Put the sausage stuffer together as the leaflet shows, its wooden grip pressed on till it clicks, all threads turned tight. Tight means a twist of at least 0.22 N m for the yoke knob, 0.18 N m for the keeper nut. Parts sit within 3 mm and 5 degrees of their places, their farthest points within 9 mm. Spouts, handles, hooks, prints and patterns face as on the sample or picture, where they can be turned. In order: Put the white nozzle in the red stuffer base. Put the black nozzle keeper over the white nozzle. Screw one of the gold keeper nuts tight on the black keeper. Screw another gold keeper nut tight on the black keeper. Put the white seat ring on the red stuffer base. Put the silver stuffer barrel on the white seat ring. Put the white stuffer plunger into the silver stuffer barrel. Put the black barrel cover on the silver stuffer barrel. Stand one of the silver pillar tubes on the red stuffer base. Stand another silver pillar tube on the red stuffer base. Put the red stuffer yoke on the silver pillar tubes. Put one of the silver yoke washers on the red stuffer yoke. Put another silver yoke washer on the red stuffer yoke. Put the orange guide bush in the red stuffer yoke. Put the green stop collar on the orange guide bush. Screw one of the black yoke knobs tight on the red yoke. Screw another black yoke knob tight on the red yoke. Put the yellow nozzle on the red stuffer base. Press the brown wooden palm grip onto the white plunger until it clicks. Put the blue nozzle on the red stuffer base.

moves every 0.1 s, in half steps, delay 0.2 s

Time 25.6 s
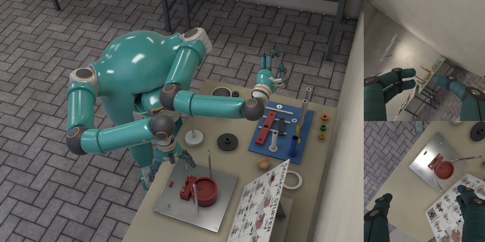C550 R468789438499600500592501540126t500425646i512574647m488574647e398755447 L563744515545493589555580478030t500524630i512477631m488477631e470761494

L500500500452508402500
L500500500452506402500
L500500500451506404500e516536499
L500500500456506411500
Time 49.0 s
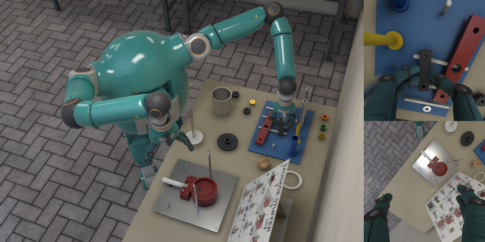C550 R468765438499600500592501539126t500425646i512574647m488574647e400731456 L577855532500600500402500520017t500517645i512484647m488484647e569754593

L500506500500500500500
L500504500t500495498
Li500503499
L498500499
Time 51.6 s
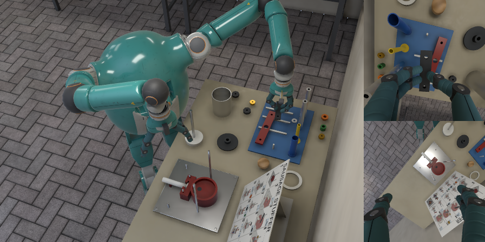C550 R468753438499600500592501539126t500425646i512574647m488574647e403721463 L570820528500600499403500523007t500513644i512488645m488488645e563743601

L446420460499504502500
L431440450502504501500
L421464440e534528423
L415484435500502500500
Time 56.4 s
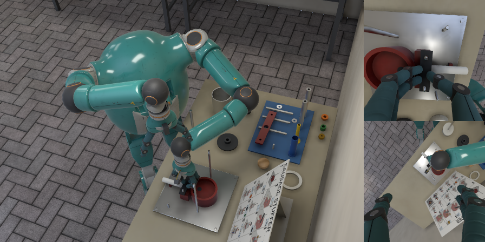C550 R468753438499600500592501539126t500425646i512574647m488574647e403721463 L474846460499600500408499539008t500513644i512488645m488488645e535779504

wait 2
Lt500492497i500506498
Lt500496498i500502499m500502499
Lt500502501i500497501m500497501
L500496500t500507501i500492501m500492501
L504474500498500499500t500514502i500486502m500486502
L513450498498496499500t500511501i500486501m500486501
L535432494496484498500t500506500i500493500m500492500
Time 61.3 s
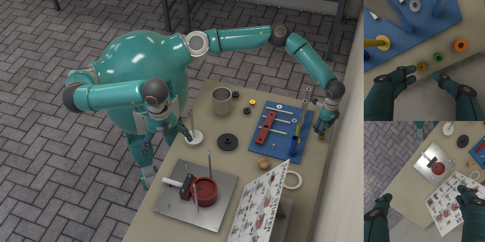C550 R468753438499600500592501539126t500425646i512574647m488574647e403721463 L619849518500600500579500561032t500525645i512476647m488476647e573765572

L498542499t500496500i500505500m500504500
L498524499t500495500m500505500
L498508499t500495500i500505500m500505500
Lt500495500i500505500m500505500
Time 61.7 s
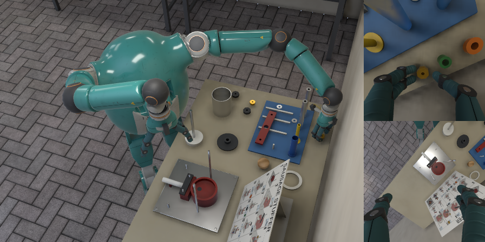C550 R468753437499600500592501539126t500425646i512574647m488574647e403721463 L618859518500600500579500561030t500524645i512477647m488477647e574770570

Lt500495500i500505500m500505500
Lt500495500i500505500m500505500
Lt500499499i500501499m500501499
Lt500493497i500505498m500505498
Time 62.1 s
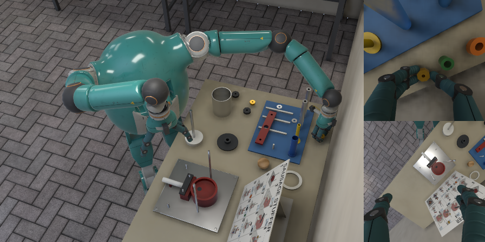C550 R468753438499600500592501539126t500425646i512574647m488574647e403721463 L618860518500600500579500561019t500518646i512483647m488482647e574771570

Lt500488494i500509496m500509496
Lt500485494i500512496m500512496
hold
hold
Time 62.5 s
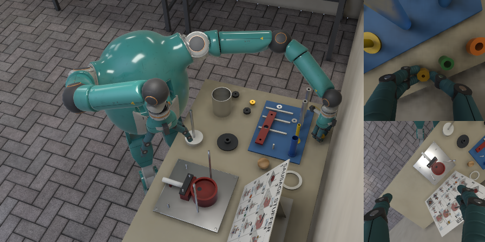C550 R468753438499600500592501539126t500425646i512574647m488574647e403721463 L618860518500600500579500561016t500517645i512484646m488483646e574771570

L498476495i500511496
L493454483504498497500
L478458452515496492500
L463476420525494486500
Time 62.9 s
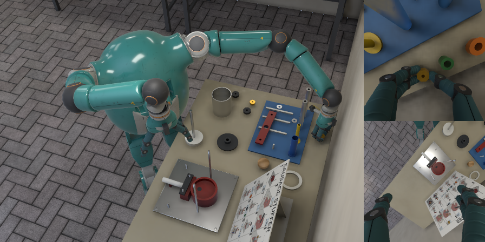C550 R468753438499600500592501539126t500425646i512574647m488574647e403721463 L617858517500600500579500561015t500516645i512484646m488484646e574770570

L452480402527496483500
L443476407522498484500
L431470425507504495500
L419464444495512504500
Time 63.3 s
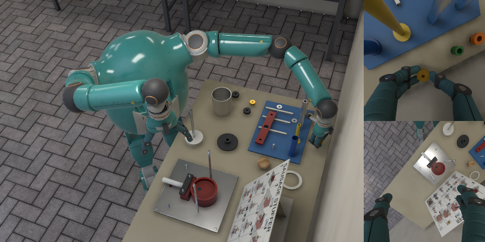C550 R468753437499600500592501539126t500425646i512574647m488574647e403721463 L610851503509598515577484562015t500516645i512484646m488484646e572769557

L415460451489516508500e499470502
L412460452488518510500
L412462452490518511500
L412460452490516511500
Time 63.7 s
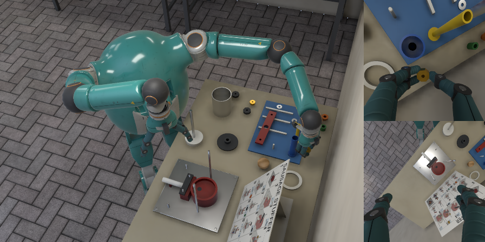C550 R468753438499600500592501539126t500425646i512574647m488574647e403721463 L593843489511598514581483556015t500516645i512484646m488484646e570765551

L411460455493514510500
L409462463497512510500
L405462470502508510500
L402462476506506510500
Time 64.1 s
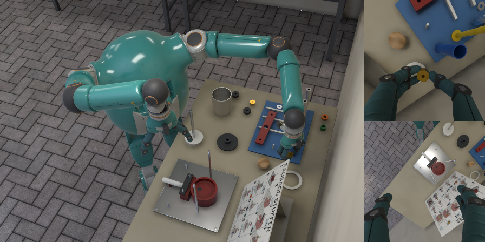C550 R468753438499600500592501539126t500425646i512574647m488574647e403721463 L574835479505600506588493547015t500516645i512484646m488484646e570762549

L399466472509508505500e479484450
L400470466509510500500
L401474461509510496500
L401476461510510494500
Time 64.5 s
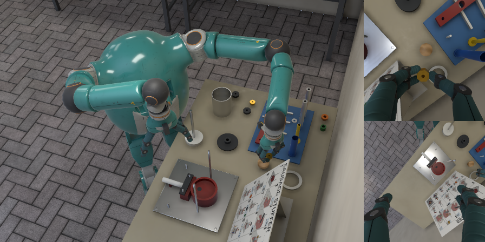C550 R468753438499600500592501539126t500425646i512574647m488574647e403721463 L552826473500600510591496541015t500516645i512484646m488484646e566759540

L400484463508510493500
L399494465505508496500
L399514472497506501500
L401528477491504504500
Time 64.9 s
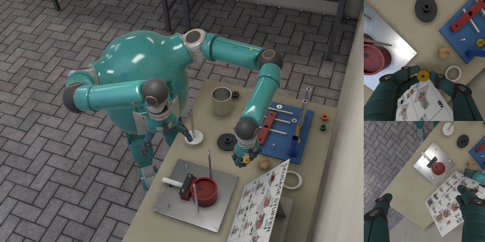C550 R468753438499600500592501539126t500425646i512574647m488574647e403721463 L530821465506599516594489533015t500516645i512484646m488484646e557757524

L402536480491504504500
L401536477491504504500
L399536476488504505500e456514459
L400536479488502505500
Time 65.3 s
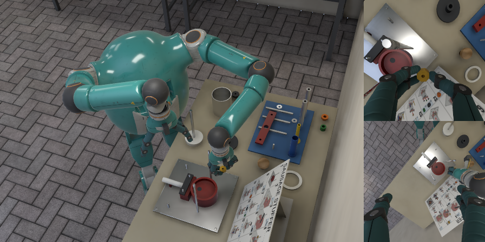C550 R468753438499600500592501539126t500425646i512574647m488574647e403721463 L508826460505599512595491530015t500516645i512484646m488484646e548760514

L402534480490502506500
L404536481491504504500
L417530481491504504500
L436522484492502503500
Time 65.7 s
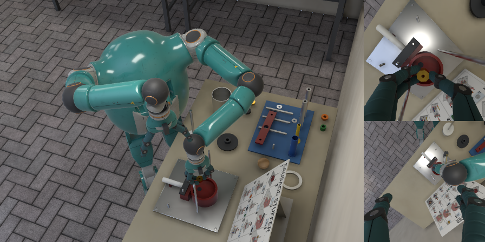C550 R468753438499600500592501539126t500425646i512574647m488574647e403721463 L485834456501600505596497528015t500516645i512484646m488484646e537764505

L465512493
hold
L500500500499500502500
hold
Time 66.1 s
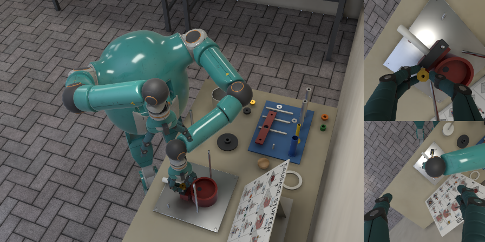C550 R468753438499600500592501539126t500425646i512574647m488574647e403721463 L471840453500600500596500527015t500516645i512484646m488484646e528768499

hold
L500504500
L500508500501500503500
L500510500
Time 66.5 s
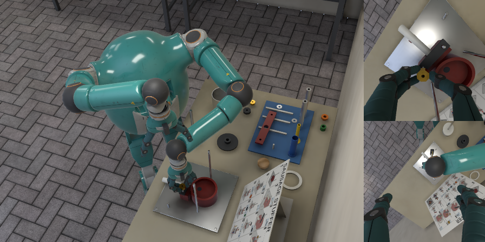C550 R468753438499600500592501539126t500425646i512574647m488574647e403721463 L471840453499600499596501527015t500516645i512484646m488484646e529768500

L501510498499500502500
L500510500499500502500
L500510500
L500510500
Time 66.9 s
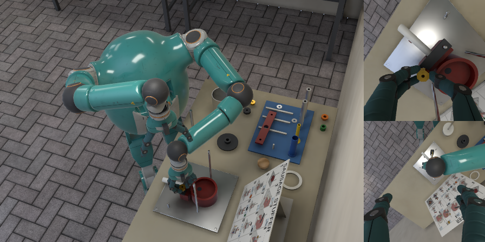C550 R468753438499600500592501539126t500425646i512574647m488574647e403721463 L471842453498600500596502526015t500516645i512484646m488484646e529769500

L500510500
L500508500
L500508500
hold
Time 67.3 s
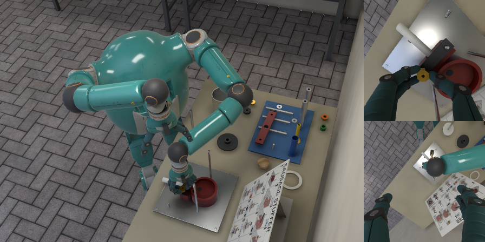C550 R468753438499600500592501539126t500425646i512574647m488574647e403721463 L471844453497600499596503527015t500516645i512484646m488484646e529771500

L500500500
hold
L500500500
hold
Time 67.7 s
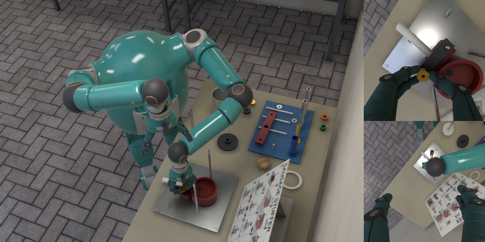C550 R468753438499600500592501539126t500425646i512574647m488574647e403721463 L471844453497600499596503527015t500516645i512484646m488484646e529771500

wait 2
L500500500496548491500t500488496
L499500497493598483500
L499500497497616485500t500489496i500510496m500509496
L499500497502614492500m500509497
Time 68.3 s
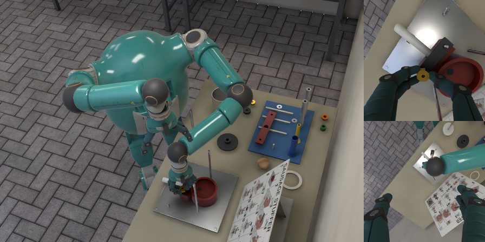C550 R468753438499600500592501539126t500425646i512574647m488574647e403721463 L471844453499600498599501513015t500516645i512484646m488484646e529771499

L500500496505616494500i500509497m500508497
L499500497505616494500
L497500496505616494500
L497500496505616494500t500489496
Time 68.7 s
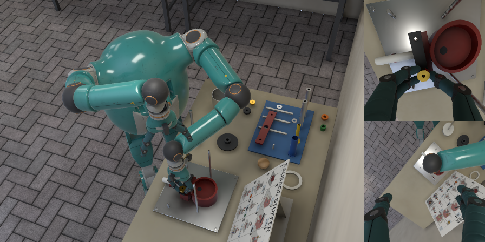C550 R468753438499600500592501539126t500425646i512574647m488574647e403721463 L471844452504600495573494432015t500517645i512484646m488484646e527769499

L496500498505616494500
L496500498505616496500t500490496
L496500498505618496500
L497500501505616494500
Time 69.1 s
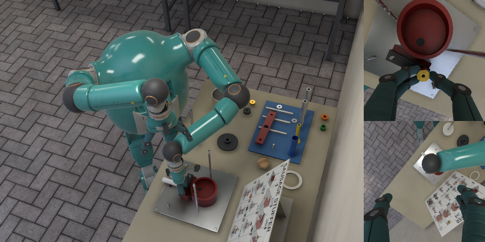C550 R468753438499600500592501539126t500425646i512574647m488574647e403721463 L470844452504600496495496400015t500517645i512484646m488484646e526769498

L497500501505616494500
L497502501505616494500e498492499
L499500502505616496500
L499500502505616494500
